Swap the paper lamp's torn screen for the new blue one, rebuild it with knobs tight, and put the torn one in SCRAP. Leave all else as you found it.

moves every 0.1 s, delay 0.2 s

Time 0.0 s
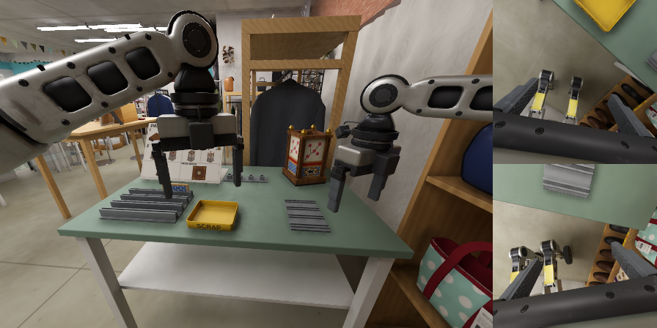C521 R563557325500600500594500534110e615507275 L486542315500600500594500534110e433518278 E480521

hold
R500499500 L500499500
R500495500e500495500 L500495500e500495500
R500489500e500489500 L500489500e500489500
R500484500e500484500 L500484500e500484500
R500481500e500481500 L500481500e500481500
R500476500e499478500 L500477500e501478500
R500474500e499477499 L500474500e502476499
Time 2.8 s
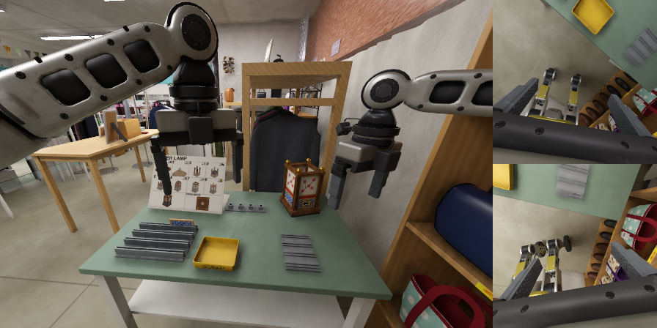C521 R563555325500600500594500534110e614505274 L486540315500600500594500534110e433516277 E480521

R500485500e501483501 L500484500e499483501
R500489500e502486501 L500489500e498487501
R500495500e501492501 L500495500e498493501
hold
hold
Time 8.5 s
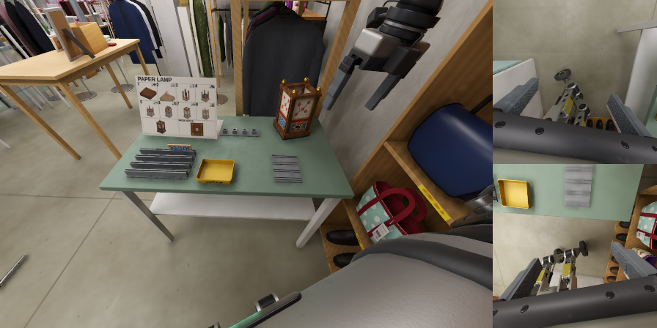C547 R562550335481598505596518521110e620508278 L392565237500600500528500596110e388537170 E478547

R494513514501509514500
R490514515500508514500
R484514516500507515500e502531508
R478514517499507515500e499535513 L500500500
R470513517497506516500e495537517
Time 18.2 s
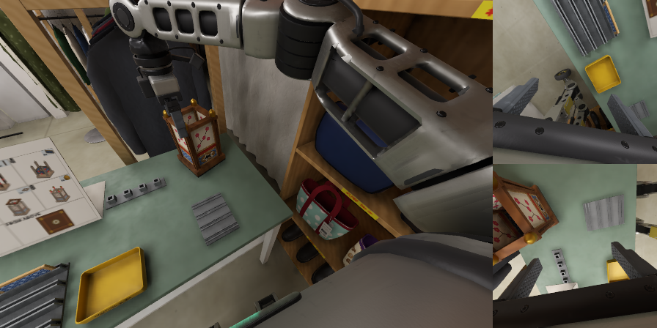C547 R460565343500600500550500413110e527514318 L392565234500600500526500597110e390538167 E478547

R515500505500503500500e514495504 B500500517
R515500505500503500500 L500500499 B500500518
R516499505500504500500 L500500499 B500500519
R516500505500504500500 L500500499500499500500 B500500519
R516500505500504500500 L499500499 B500500519
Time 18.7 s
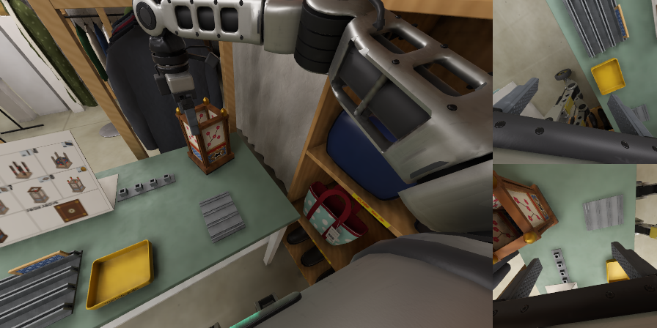C547 R467565346500600500545500411110e535512320 L392565233500600500526500597110e391538166 E478547

R517500505500503500500 L500500499 B500500520
R518500505500504500500 L500500499 B500500521
R518500504500504500500 L500500499 B500500521
R519500504500504500500 B500500521
R520500504500504499500 L500500499 B500500522
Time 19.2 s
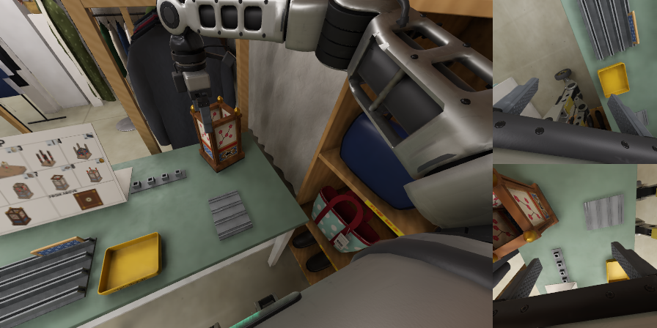C547 R477565349500600500538500408110e544512322 L392565233500600500525500597110e391538165 E478547

R520500505500504499500 B500500523
R520500504500505500500e518496500 L500500499 B500500523
R521500503500505500500 B500500523
R522499503500505500500 B500500523
R522500503499505500500 L500500500500499500500 B500500523
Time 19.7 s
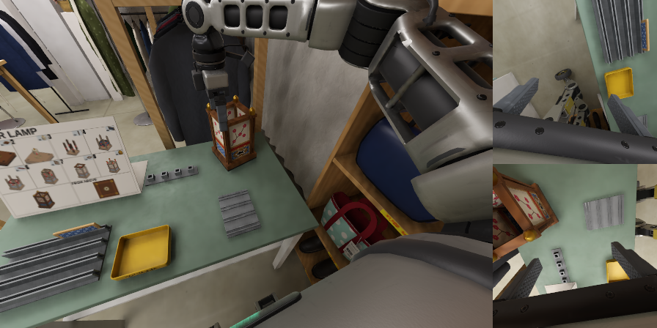C547 R487565351500600500530500405110e554511323 L392565232500600500525500597110e392538165 E478547

R522500503500504500500 L500500499 B500500524
R522500502500504500500 B500500524
R522500501500505500500 L500500499 B500500525
R523500501500505500500 B500500525
R523500501500505500500 B500500525
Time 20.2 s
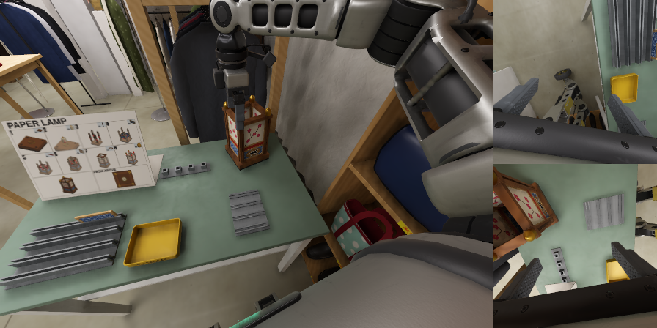C547 R499565352500600500522500402110e565512322 L392565232500600500524500597110e392539165 E478547

R523500501499505500500 B500500525
R524500500499505499500e519498494 B500500525
R524500500500505500500 L500500499 B500500525
R523500499500505500500 B500500525
R524500498500505500500 B500500526
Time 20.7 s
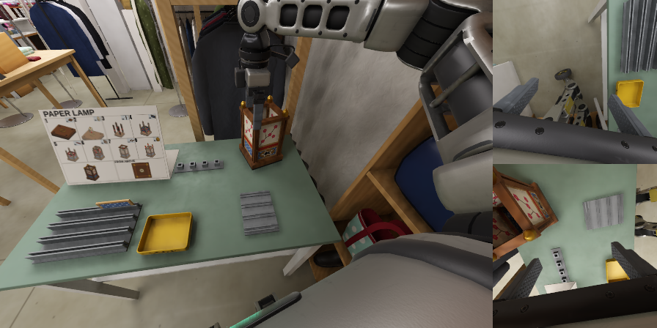C547 R512565352500600499513499401110e576511319 L392565232500600500524500597110e392539165 E478547

R524500498500505500500 B500500526
R524500498500505500500 B500500526
R524500497500505499500 B500500526
R524500497500506499500 B500500526
R524500496500506500500 B500500525
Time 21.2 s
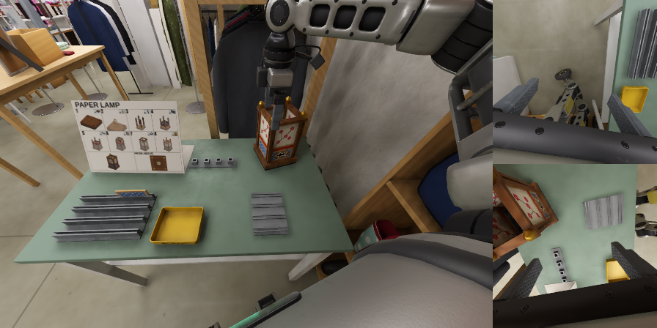C547 R525565351499600500503500400110e587513315 L392565232500600500524500597110e392539164 E478547

R524500496500505500500 B500500525
R524500495500505500500 B500500526
R524500495499505500500 B500500526
R524500495499505500500e518502487 B500500526
R523500494500505500500 B500500525
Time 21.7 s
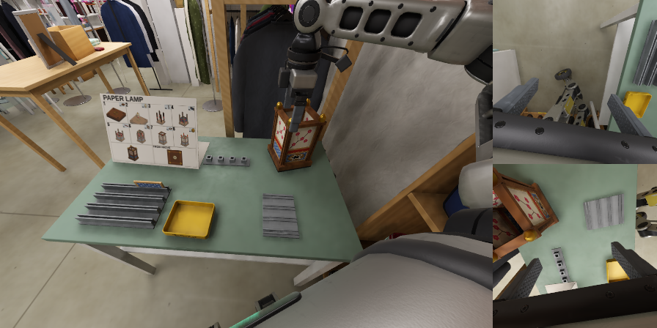C547 R539565349500600500492500400110e599516309 L392565232500600500524500597110e392539166 E478547

R523500493500505500500 B500500525
R523500493500505500500 B500500525
R523500493500505500500 B500500525
R522500492500505499500 B500500524
R522500492500505499500 L500500501 B500500524
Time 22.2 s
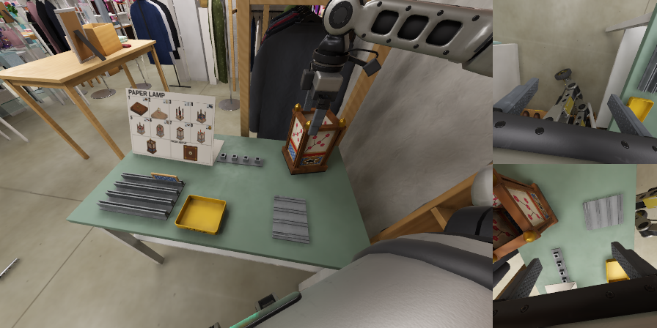C547 R550565345499600500484500401110e607519302 L392565232500600500524500597110e392539164 E478547

R522500492500505500500 B500500524
R521500492500505500500 B500500524
R521500491500505500500 B500500524
R520500491500505500500 B500500523
R520500490499505500500 L500500501 B500500523
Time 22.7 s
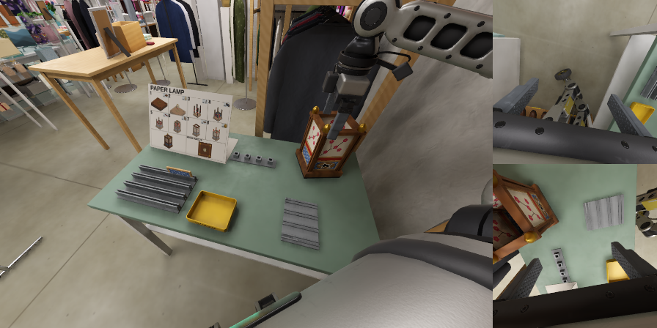C547 R562565341500600500475500403110e615524294 L392565232500600500524500597110e392538165 E478547

R520500490499505500500 B500500522
R519500490500505500500 B500500522
R519500490500504500500 L500500501 B500500522
R518500490500504499500 B500500522
R517500490500504499500 B500500521
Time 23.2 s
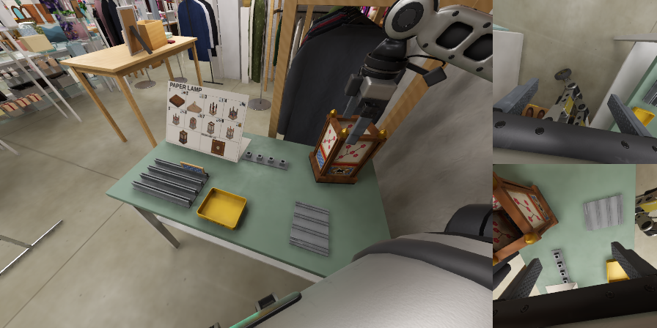C547 R572565335499600500466500406110e621530285 L392565232500600500524500597110e392538165 E478547

R517500489500505500500 L500500501500501500500 B500500520
R518500489500505500500 B500500519
R517500490500504500500 L500500501 B500500519
R515500490499503500500 L500500501 B500500519
R514500490499504500500 B500500519
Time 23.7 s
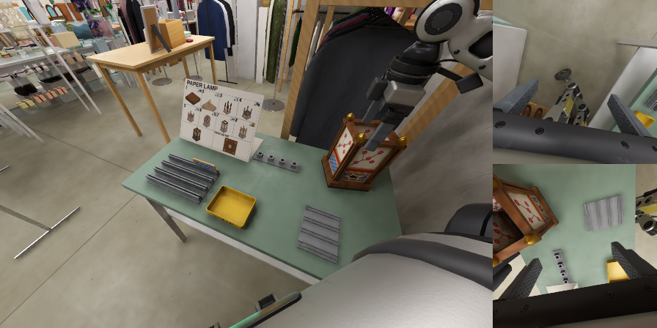C547 R582565330500600500458500409110e624536277 L392565233500600500525500597110e391538166 E478547

R514500490500504500500 L500500501 B500500518
R514501490500504500500 B500500517
R513501489500504500500e504503484 L500500501 B500500516
R513500489500503500500e503499485 L501500502 B500500516
R513499490500503500500e503499485 L501500501500501500500 B500500516
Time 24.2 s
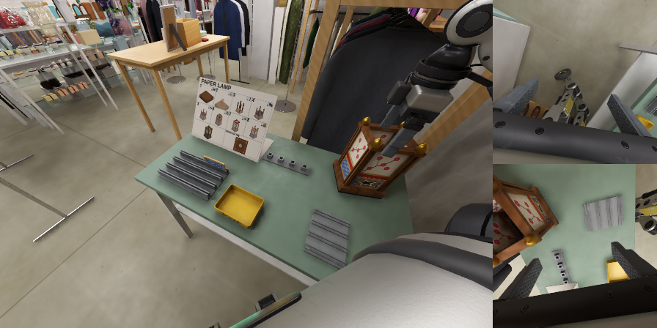C547 R590565324499600500452499413110e626539269 L392565233500600500525500597110e391538166 E478547

R512500491500503500500e502501487 L500500501 B500500515
R511500491500503500500e502502487 B500500514
R511500490500503500500e502501486 L500500502 B500500513
R510500491500503500500 B500500513
R509500492500503500500 L500500501 B500500512
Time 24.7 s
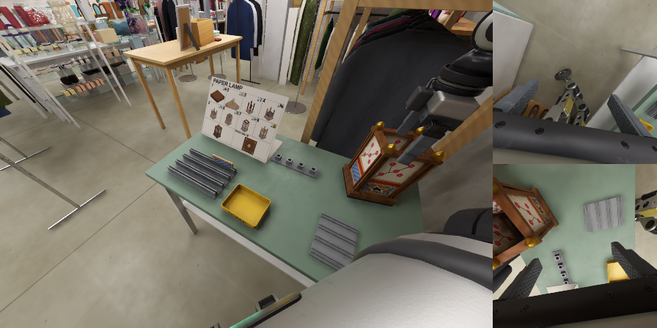C547 R596566319499600500447500415110e628540261 L392565234500600500526500597110e390538167 E478547

R509500492500503499500 L500500501 B500500512
R509500492 L500500501500501500500 B500500511
R508500492499502500500e501499490 L500500501 B500500510
R508500492499503500500e501498489 L500500502 B500500509
R507500493500503500500e500500491 L501500502 B500500509
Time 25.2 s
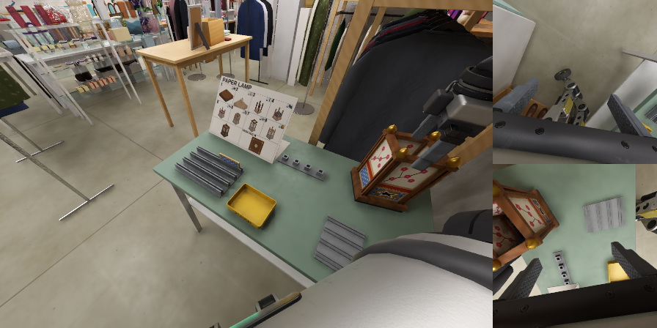C547 R601565314500600500443500418110e629541255 L392565235500600500526500596110e390538167 E478547

R506500494e500501491 B500500508
R505500494500501500500e500499492 L500500501 B500500507
R505500494500502500500 L500500502 B500500506
R505500495 L500500502500501500500 B500500506
R505500496500501500500 B500500505
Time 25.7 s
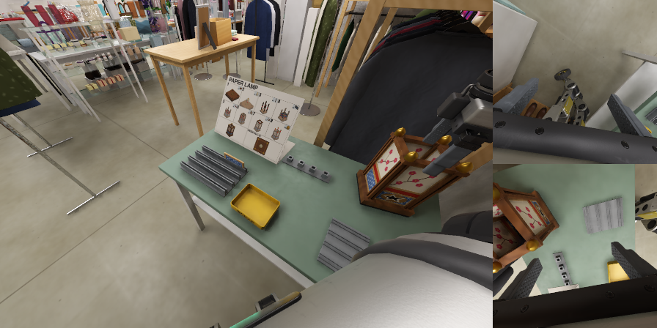C547 R604566311500600500440500420110e629541250 L392565235500600500526500596110e389537168 E478547

R504500496500501500500 L500500501 B500500504
R503500496500501500500 B500500503
R502500497500501500500 L500500501 B500500503
R502500498 L500500501
R502500498500501500500 L500500502 B500500501
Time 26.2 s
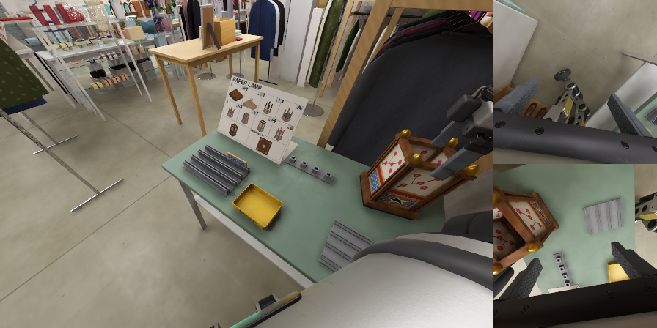C547 R607565309500600500438500422110e628541247 L392565236500600500527500596110e389537169 E478547

R502500498 L501500502500501500500
hold
R501500499 L500500501
hold
hold
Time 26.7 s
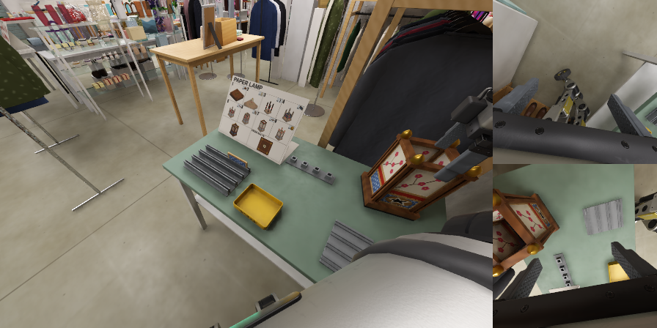C547 R607565308500600500437500422110e628542246 L393565237500600500528500596110e389537170 E478547

R500500500
E489499
E464497
E433495
E410493
E406493
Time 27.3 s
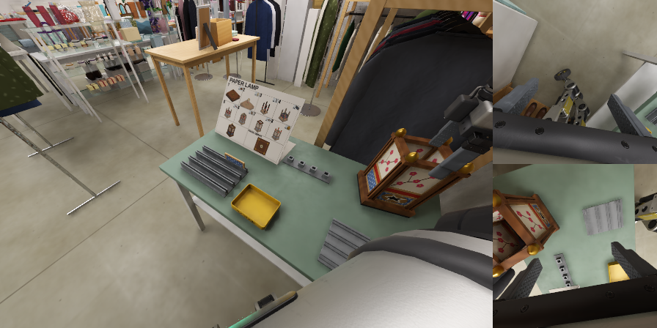C547 R601566315500600500443500418110e627542255 L392565228500600500520500598110e393537161 E473547

E425494
hold
hold
hold
hold
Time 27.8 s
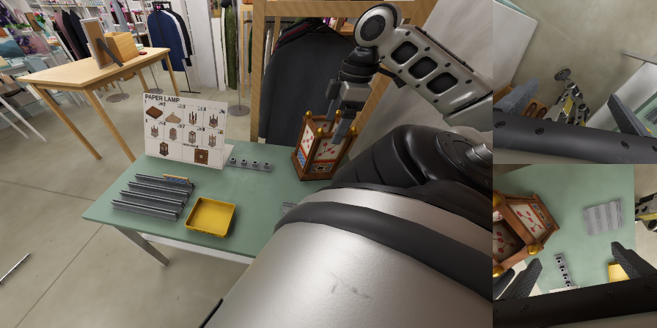C545 R560566346500600500479500402110e607543300 L401566185500600500481500598110e428537123 E451545

hold
hold
hold
R503504515500508500460e500490503
R505509532500516500460e498480509
R507513544500521500460e496474513
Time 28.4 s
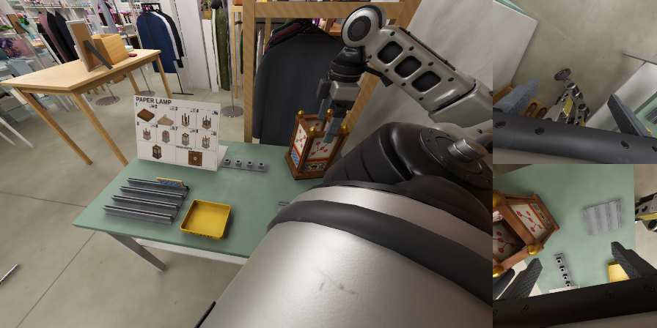C545 R559567349500600500476500403095e606541302 L401566184500600500480500598110e429537122 E450545

R508514548500523500472e492480519
R508511541501520500500e489488518
R505508529501514499500
R503504515501508499500
R501502505
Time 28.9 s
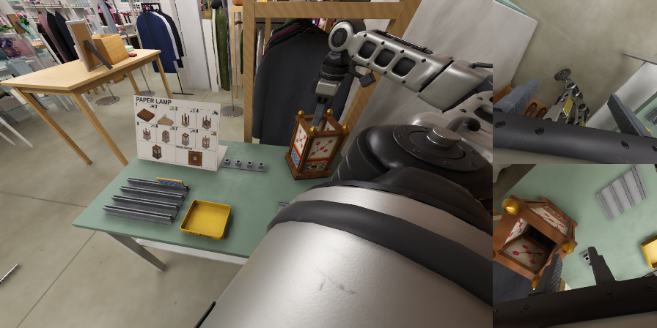C545 R563573369500600499445499417042e602533310 L401566184500600500480500598110e429537122 E450545

hold
hold
R500508501
R500517501
R500521500
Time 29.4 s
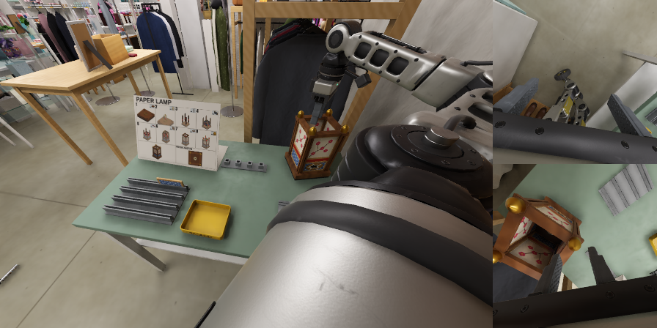C545 R563576371500600500442500418042e601532311 L401566184500600500480500598110e429537122 E450545

R500520500500500501500
R500518500
R501516500
R500510500
R500503500
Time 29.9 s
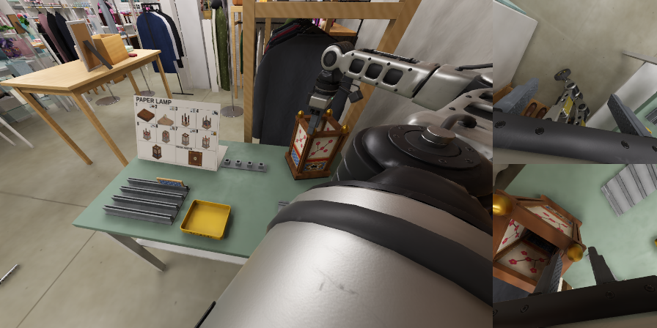C545 R563585371499600500442499418042e602532310 L401566184500600500480500598110e429537122 E450545

hold
R500499500500500500460
R500500500500500500460
R500500500500500500475
hold
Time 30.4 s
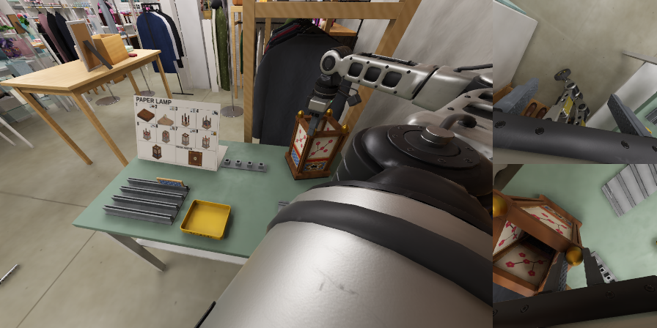C545 R563586371499600500442499418024e602532310 L401566184500600500480500598110e429537122 E450545

R501500501500497500500
R501500501500482500500
R500500501500469500500e501503500
R500500501500476500500
hold
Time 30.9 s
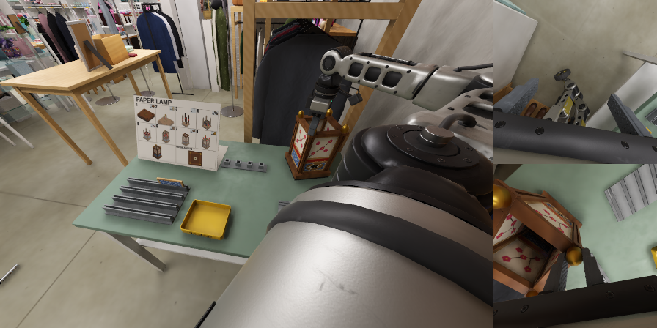C545 R563586371499600500463499407024e602532310 L401566184500600500480500598110e429537122 E450545

hold
hold
R501500501501476500500
R501500501501453500500
R501500501501444500500
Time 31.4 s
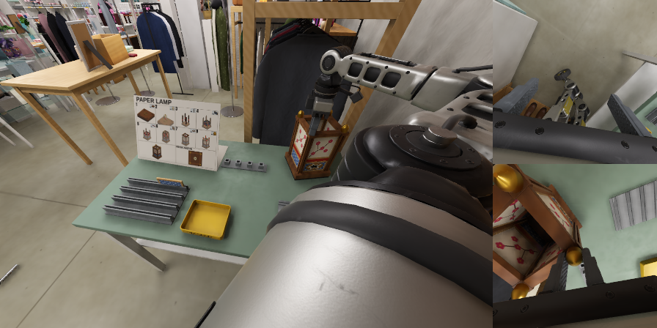C545 R563586371499600499483499401024e602533310 L401566184500600500480500598110e429537122 E450545

R500500501501443500500e501502500
R500500501501443500500
R500500502501443500500
R500500502501443500500e501501500
R500500501501443500500
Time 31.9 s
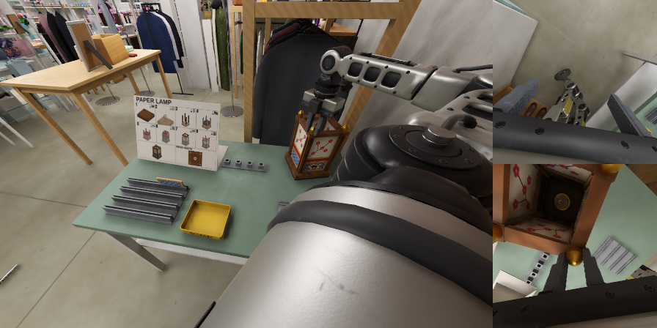C545 R563585371500600499583499444024e602532310 L401566184500600500480500598110e429537122 E450545

R500500501501443500500
R499500502501443500500
R499500502500444500500e500502501
R499500502500444500500
R499500501501443500500
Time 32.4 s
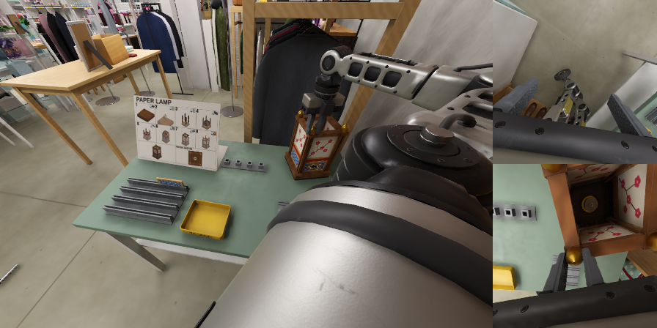C545 R563585371500600499594500533024e602532310 L401566184500600500480500598110e429537123 E450545

R499500501501443500500e500500501
R499500501500443500500
R499500501500443500500
R499500501501443500500e501502501
R499500501501443500500
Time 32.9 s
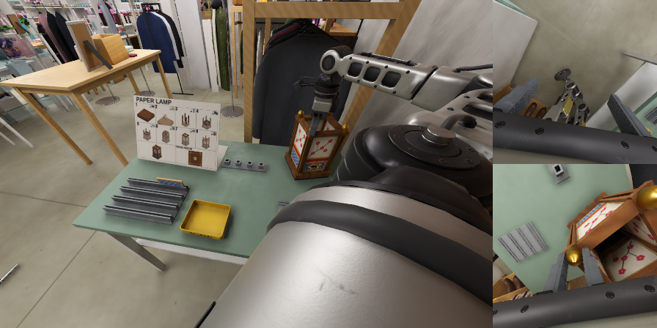C545 R563585371500600499518501598024e602532310 L401566184500600500480500598110e429537122 E450545

R499500501501444500500
R499500500501444500500
R499500500501443500500e502502499
R500500500501443501500
R500500500500444501500
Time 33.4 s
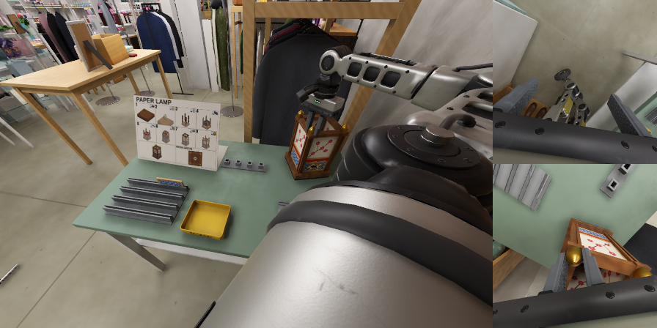C545 R563586371501600500424501565024e602533310 L401566184500600500480500598110e429537122 E450545

R500500500500444500500
R499500500500443500500e501502500
R500500499500447500514
R500500499500467500509
R501500500500488500500
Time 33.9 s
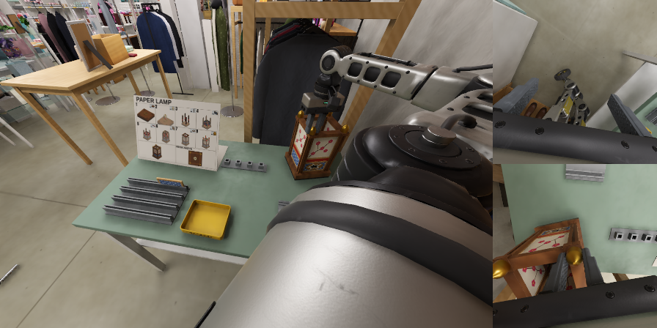C545 R563585371500600500405500468030e602533310 L401566184500600500480500598110e429537122 E450545

hold
R500500500
hold
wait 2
R500500500500523500500
R500500500500546500500e501502501
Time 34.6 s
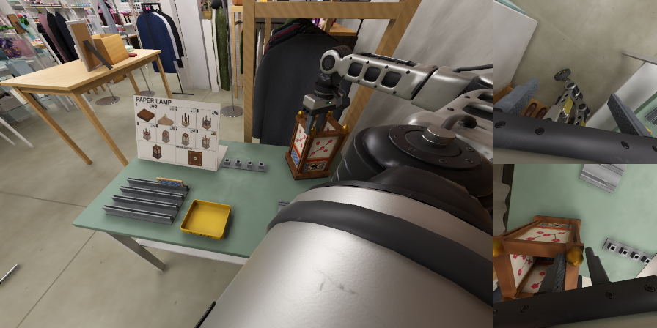C545 R563585371500600500409500458033e602532310 L401566184500600500480500598110e429537122 E450545

R500500500500556500500
R500500501500557500500
R500500500500557500500
R500500500500556500500e501502501
R500500500500556500500
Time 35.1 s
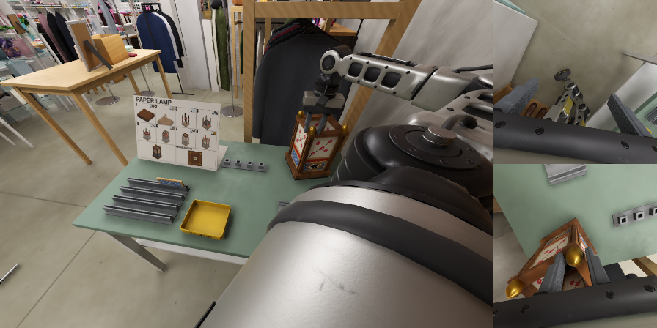C545 R563585371500600500414500551033e602532310 L401566184500600500480500598110e429537122 E450545

R500500500500556500500
R500500500500557500500
R500500500500557500500e501502501
R500500500500556500500
R500500500500556500500
